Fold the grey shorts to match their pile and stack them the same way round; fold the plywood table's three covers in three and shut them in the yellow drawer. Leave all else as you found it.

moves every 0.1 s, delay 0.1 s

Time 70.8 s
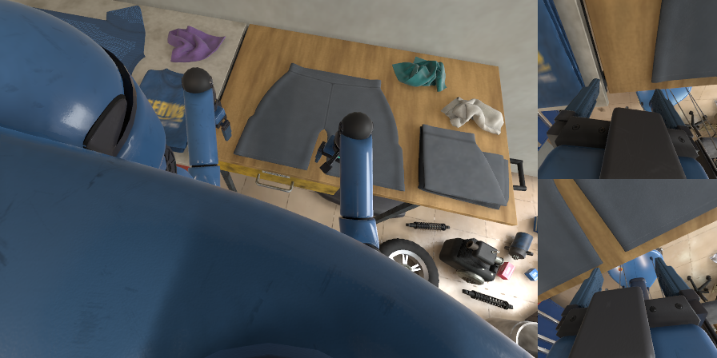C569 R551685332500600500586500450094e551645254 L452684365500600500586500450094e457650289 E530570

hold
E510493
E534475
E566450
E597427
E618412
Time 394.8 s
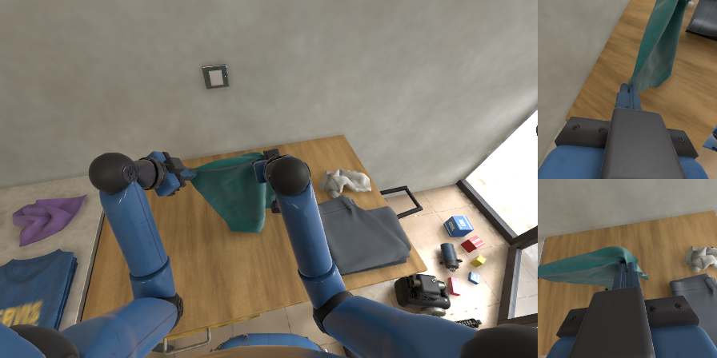C551 R496628367480566573597501526003e535648277 L445628357528575560553540425002e438649277 E500552

R502500500499510499500
R502500500499508500500
R502500500500506500500
R501500500500504500500
hold
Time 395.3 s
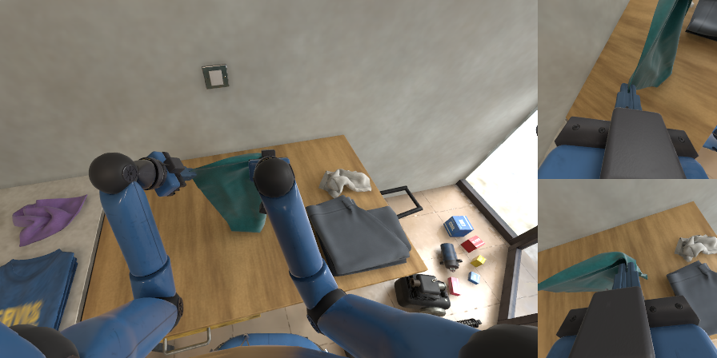C551 R497628367494566575600500508003e531647277 L445628357528575560553540425002e438649277 E500552

hold
hold
hold
hold
hold
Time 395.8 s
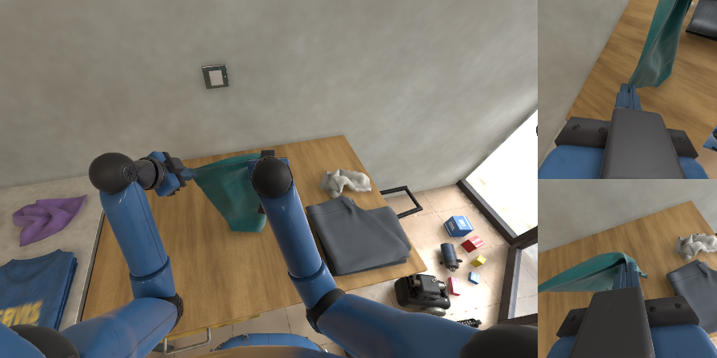C551 R497628367495566575600500507003e531647277 L445628357528575560553540425002e438649277 E500552

hold
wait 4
B498502507
B492506523
B486511540
L496498496501500500500 B483514550
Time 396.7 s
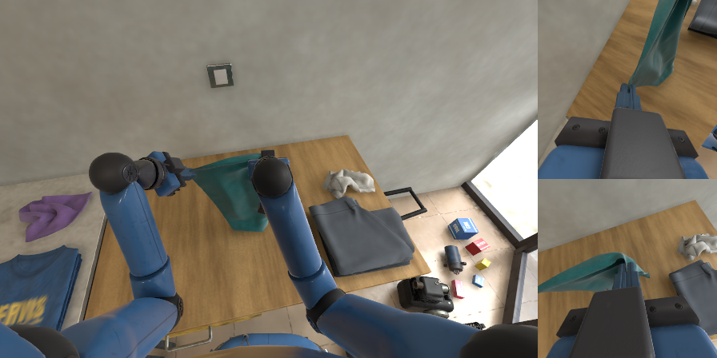C551 R496629366494567574600501507003e527647276 L445628356528575560553540425002e435649273 E500552

B482515553
B484513547
B489509533
L505500502 B495504515
hold
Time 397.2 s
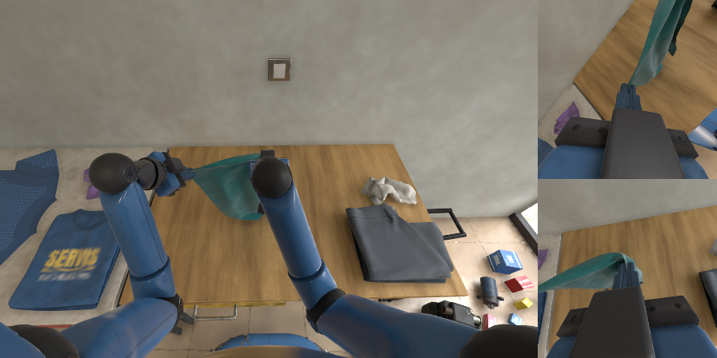C551 R497628367495566575600500507003e533647279 L446628357529574561553540426002e440650278 E500552

hold
hold
hold
hold
hold
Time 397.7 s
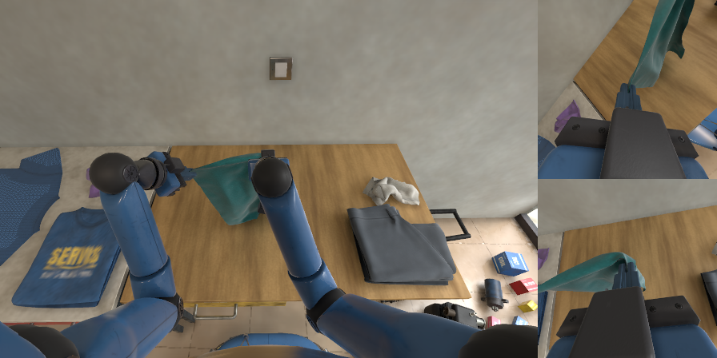C551 R497628367495566575600500507003e531647277 L445628357528575560553540425002e438650276 E500552

hold
hold
hold
hold
R501499502 L501499503
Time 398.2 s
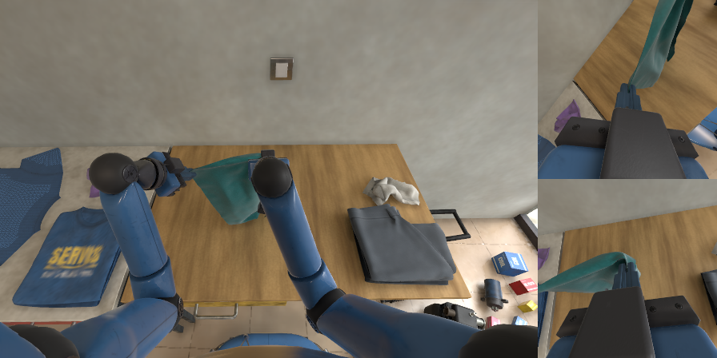C551 R496628367495566575600500507003e530647277 L445628357528575560553540425002e438650276 E500552

R503498505500501500500 L503498507501501501500
R507497511500502500500 L507497514501502502500
R511497516500502500500 L511497521501503502500
R515497521500503500500 L513496527502504503500
R516496524500503500500 L515496531503504503500
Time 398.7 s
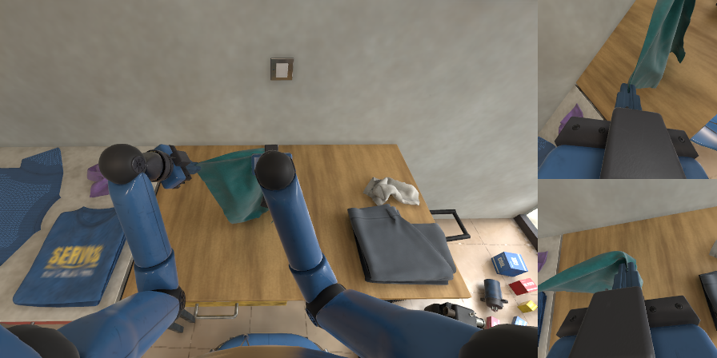C551 R500627372496566575600500505003e531646281 L448627363528575560550542424002e439648282 E500552

R516495526500503500500 L517495533503504503500
R517494527500504500500 L517494534503505503500
R518494526500504500500 L517494535503505504500
R518495526500504500500 L518494535503505504500
R517495526500504500500 L517495534503505503500
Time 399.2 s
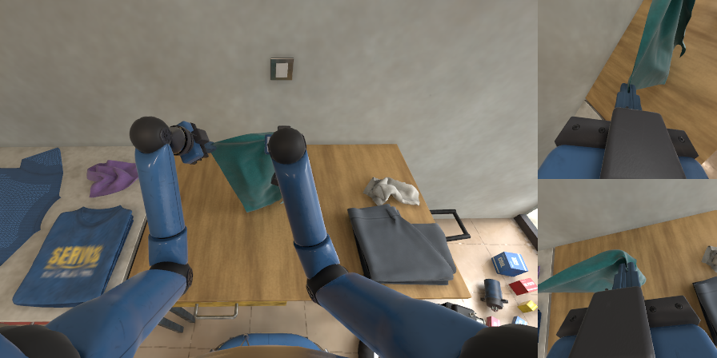C551 R510624388502567574600500497003e532640292 L459624384529574561539549422002e444640296 E500552

R516495524500503500500 L515495532503504503500
R514495520500503499500 L513495527502504503500
R511496517 L511496522502503503500
R508497512501501500500 L508497515502502502500
R505498507 L505498509
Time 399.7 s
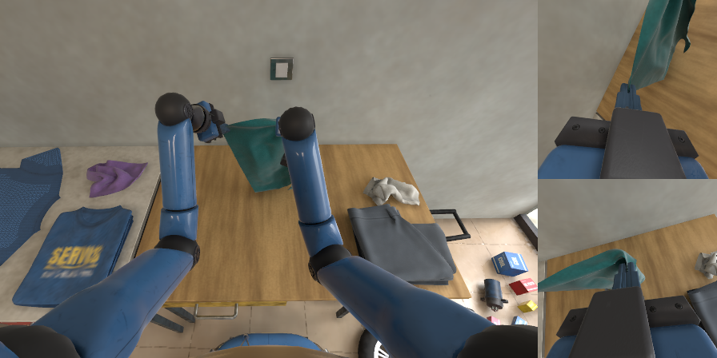C551 R518622399506567574600500492003e534635299 L466622399529573561530554421002e447633305 E500552

R503498502500501500500 L502498504
R501498500
L499499499500501500500
hold
hold
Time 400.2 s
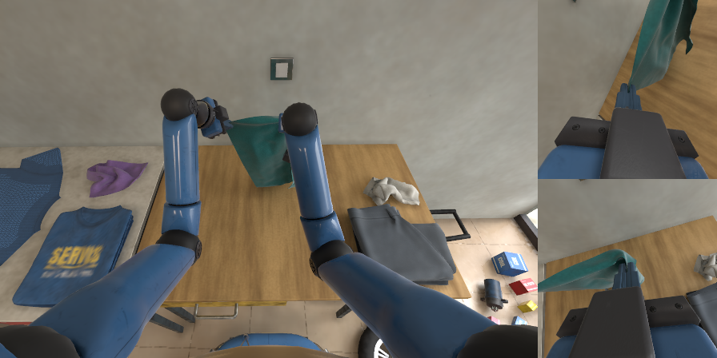C551 R519622401507567574600500491003e534635300 L467622401530573561529554421002e447633306 E500552

hold
hold
hold
hold
hold
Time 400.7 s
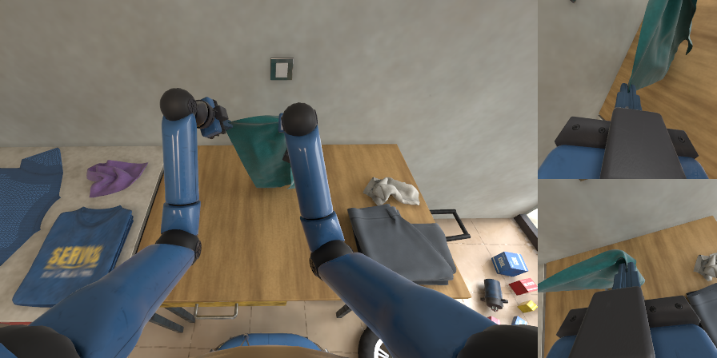C551 R519622401507567574600500491003e534635300 L467622401530573561529554421002e447633306 E500552

hold
hold
hold
hold
hold
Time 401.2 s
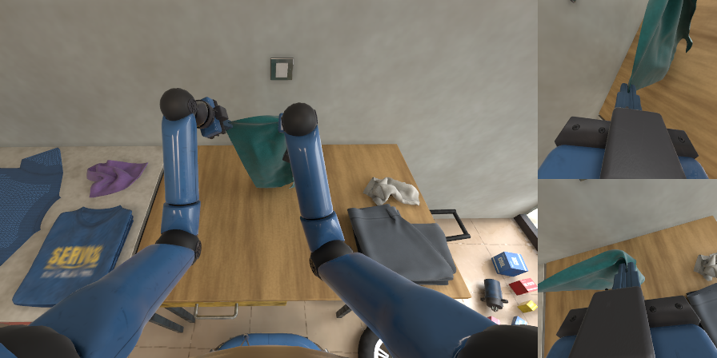C551 R519622401507567574600500491003e534635300 L467622401530573561529554421002e447633306 E500552

hold
hold
hold
hold
hold
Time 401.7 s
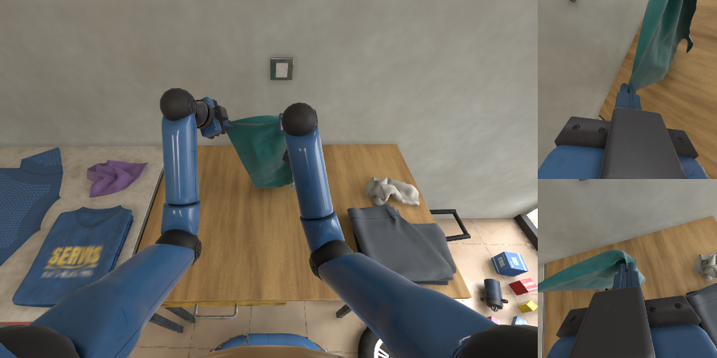C551 R519622401507567574600500491003e534635300 L467622401530573561529554421002e447633306 E500552

hold
hold
hold
hold
hold
R501500500500498500500
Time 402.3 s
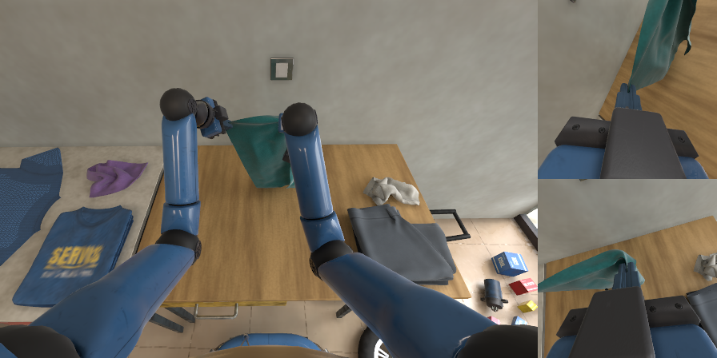C551 R519622401507567574600500491003e534635300 L467622401530573561529554421002e447633306 E500552

R502500499500496500500 L502499499
R503500499500494500500 L504500499
R504500500499491500500 L505500499
R505500500499488500500 L505499500
R506499499499486500500 L506499500
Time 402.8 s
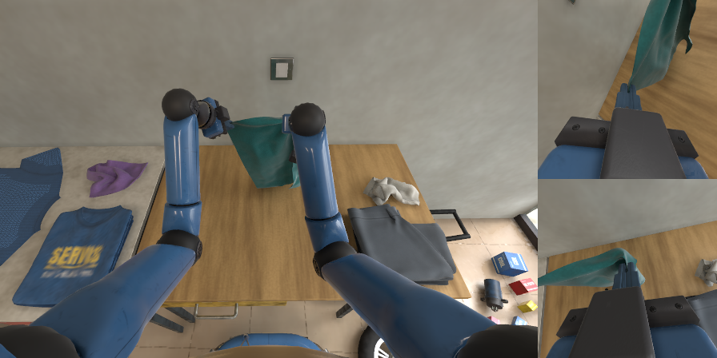C551 R520622401500567574600500501003e537636300 L468622401530573561529554421002e448633306 E500552

R507499499499486500500 L507500500
R507499500499485500500 L508500500
R506500500499485500500 L507499499
R506500500499486500500 L506499499
R505500499499488500500 L506500500
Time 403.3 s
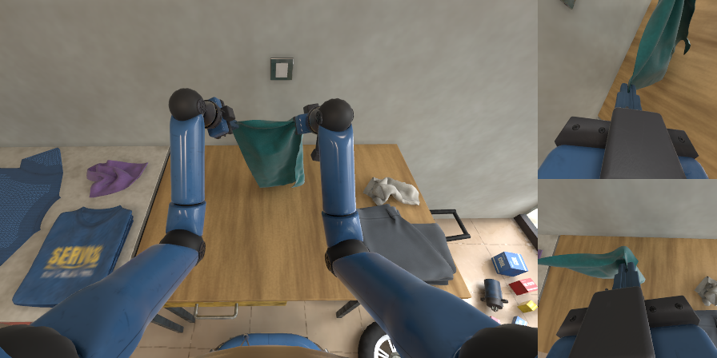C551 R524622401478569569595500531003e545635302 L472622401530573561529554421002e450632306 E500552

R504499499500490500500 L505500500
R503499500500492500500 L503499500
R502500500500495500500 L502499499
R501500500500498500500
hold
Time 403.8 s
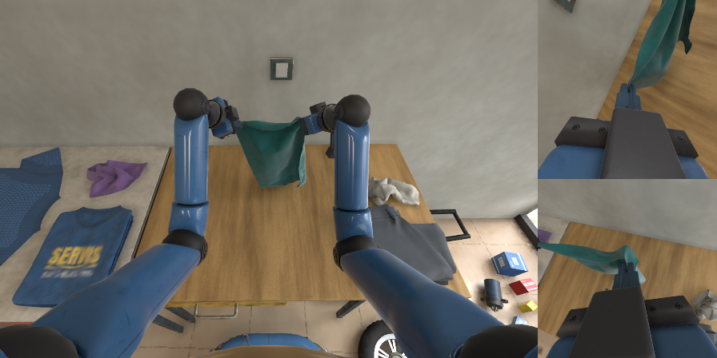C551 R525622401468569565590500545003e548635303 L474622401530573561529554421002e450632306 E500552

R500499499
hold
hold
hold
hold
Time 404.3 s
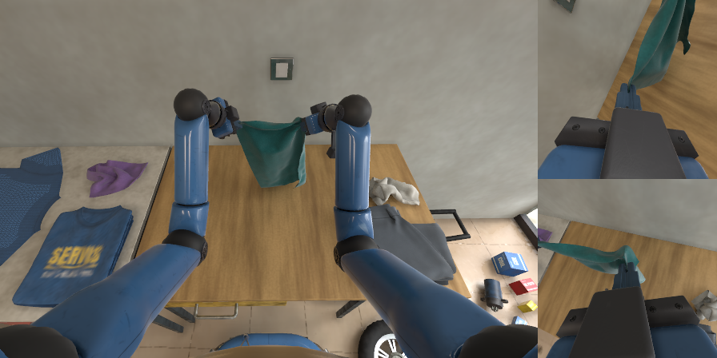C551 R526622401468569565589500545003e549635303 L474622401530573561529554421002e451632306 E500552

hold
hold
hold
hold
hold
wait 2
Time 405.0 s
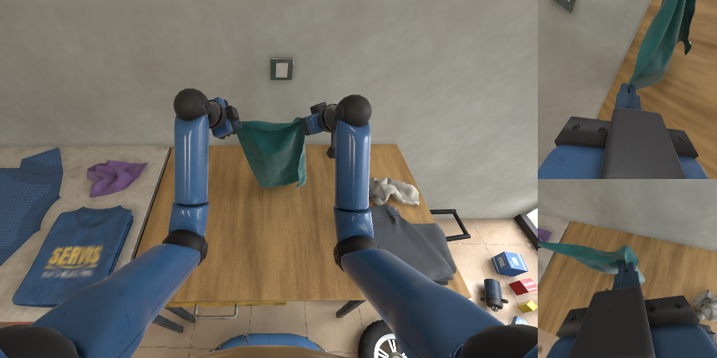C551 R526622401468569565589500545003e548635303 L474622401530573561529554421002e451632306 E500552

hold
hold
R500503499500502500500 L500504499
R501508498499504500500 L501509498
R502515497499507500500 L502515497
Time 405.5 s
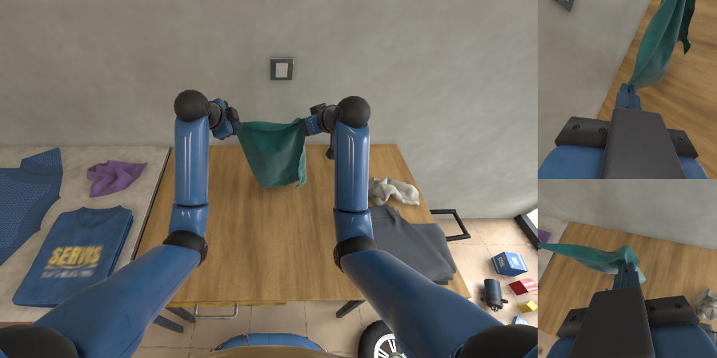C551 R526623400469570565590500543003e548635303 L474623400530573561529554421002e450633305 E500552

R503521496499510500500 L502520496
R502524495499511499500 L502524495
R501525494499511499500 L502526494
R501525494499509499500 L501525494
R500524494499507499500 L500524494
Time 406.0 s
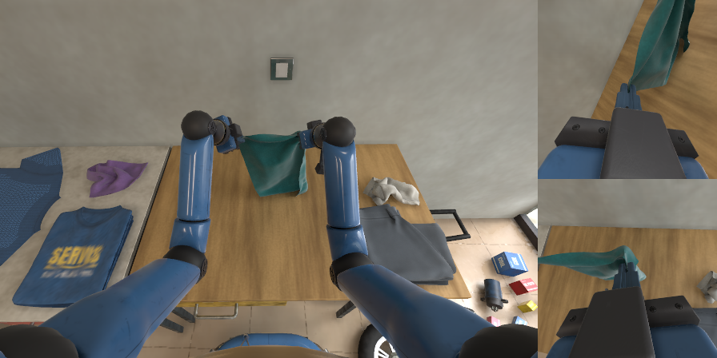C551 R527636398482571568597500525003e546640295 L475636398530573561529554421002e450638298 E500552

R498521494499505500500 L498521494
R495519492498502500500 L495519493500500501500
R492518491498501500500 L492517491
R489518489498501499500 L489517489499501502500
R487517487498501499500 L487517487
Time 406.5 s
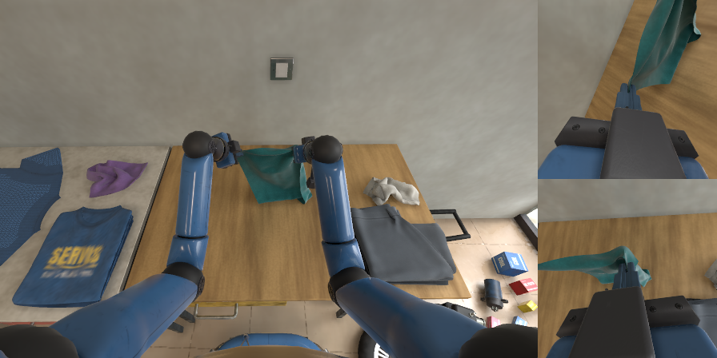C551 R523648393487574566598500519003e544645287 L472648393529574561528554421002e448644289 E500552

R486517486498501500500 L486517486499501502500
R486516485498501500500 L486517485498501503500
R487517484497500500500 L486517484498501503500
R488517483497501500500 L488517482498500502500
R489517481498501500500 L490517481498500502500
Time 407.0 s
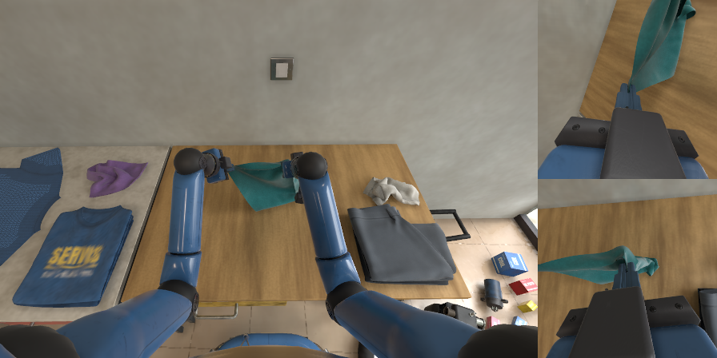C551 R516658385489577563599500517003e543648279 L464658385527577558525553419002e446649279 E500552

R491518479498501500500 L491519480498501503500
R494519477497501499500 L493519478
R495519474497501499500 L495519474499501502500
R496519472497501500500 L496519472498501503500
R497520471497501500500 L498520471498501503500
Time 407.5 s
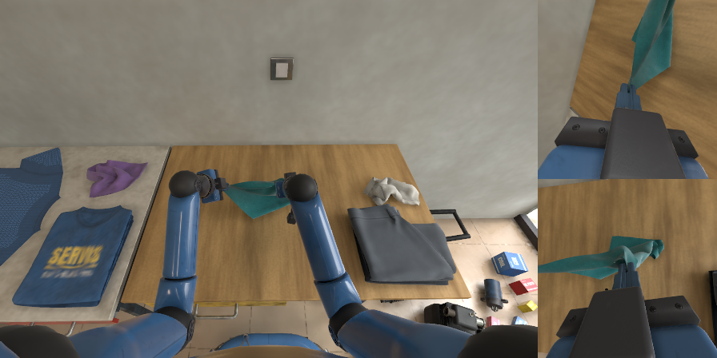C551 R512669371491580559599500515003e544652267 L461669371524580555521551417002e445653265 E500552

R499520470497501500500 L499520469498501502500
R499519470497501500500 L499519470499501502500
R500518471498501499500 L499519471499501502500
R500518471498501499500 L500518471498501502500
R501518472497501500500 L501518472498501502500
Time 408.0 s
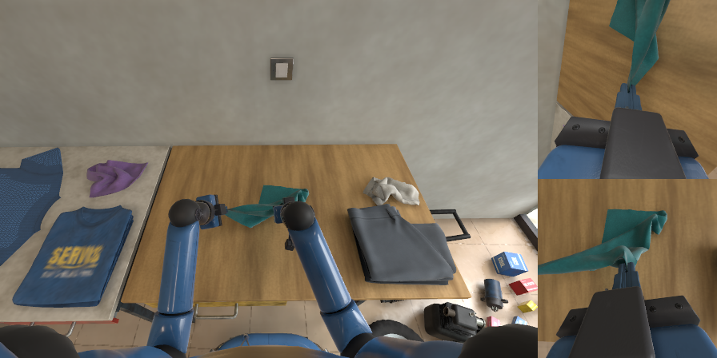C551 R512679355493583556599500513003e549655253 L460680355521582553518550415002e445655248 E500552

R502518472497501500500 L502518472498501502500
R503518472497501500500 L503517472499501502500
R503518472497501500500 L504517472499501502500
R504517472498501500500 L504517472498500502500
R504516473498501499500 L504517473498500502500
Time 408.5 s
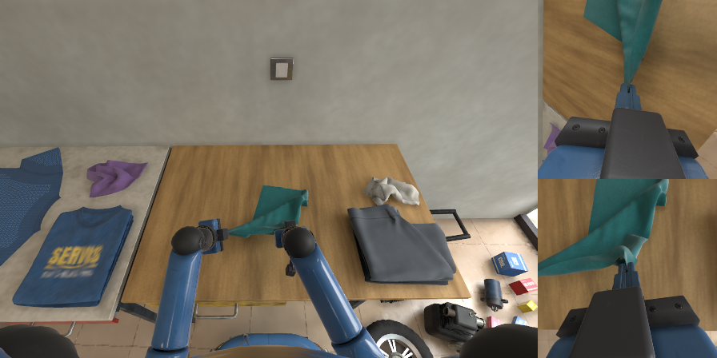C551 R513689341494585552599501511003e554655243 L462689341519584550515548414002e444655235 E500552

R504516474498501499500 L504516474499501502500
R504515475498501500500 L504515475499501501500
R504514476498501500500 L504515476499501501500
R504514477 L504514476499501501500
R504514477499501500500 L503514476499500501500
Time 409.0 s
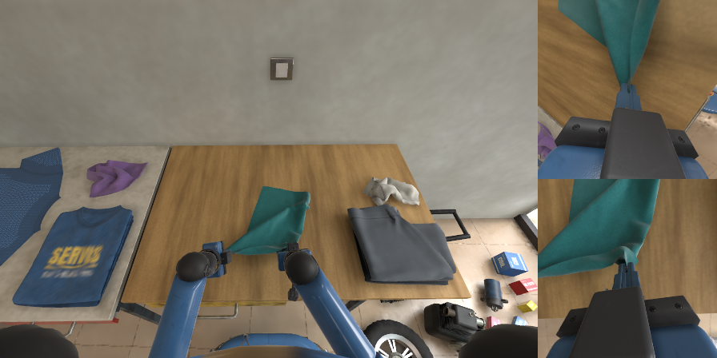C551 R515697326495587549600500510003e561654232 L464697326517586548512547412002e440652221 E500552

R503514476 L503514477499500501500
R503514477499500500500 L503514477
R503513479498500500500 L503512478499501501500
R503511482 L503511482
R502508487 L503508487
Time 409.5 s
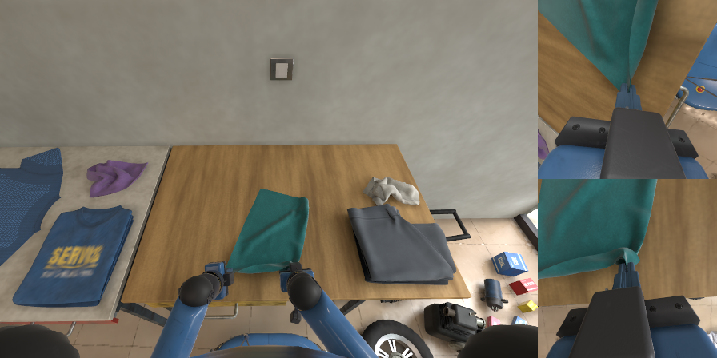C551 R517705313496588547600500509003e571651224 L466705313516587547511546412002e434647210 E500552

R501505491 L501505491
R501502496 L500502496
hold
R500500500
hold
hold
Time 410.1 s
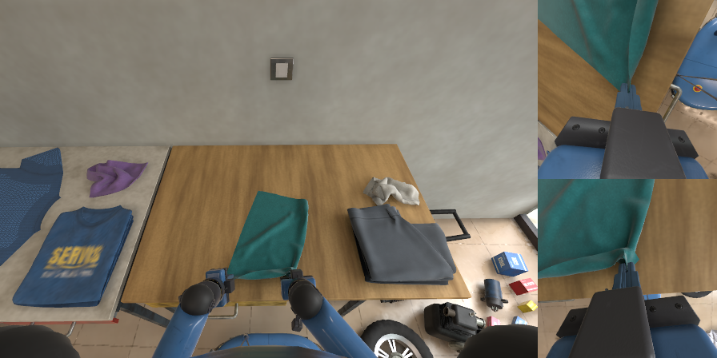C551 R518707311496588547600500509003e572650223 L466707311516587547511546412002e432646208 E500552

hold
R500500500500500500512
hold
R501500500
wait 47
R500500500500500500515
R501500500
R502501500500500500530
